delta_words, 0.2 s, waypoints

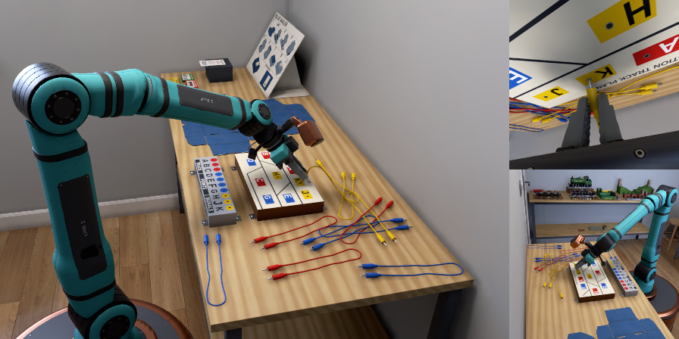R 146 730 1216, 65 76 -5, 8 0 100, 11. Camera 1604, 0 51 86, 100 -1 0

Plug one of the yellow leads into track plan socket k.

R left 11 down 4 away 2 tipaway 1 tipleft 1 close 11
